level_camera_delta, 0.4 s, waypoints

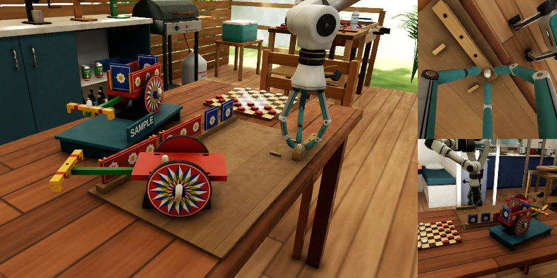R 241 357 791, 0 100 0, -16 0 -99, 28, tips 0 -21 199, 18 10 199, -17 10 199. Base. Camera 410, 1 41 91, 100 -2 0

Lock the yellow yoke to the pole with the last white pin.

R501507500500500500499t500501500i500500500m500500500 B500500500
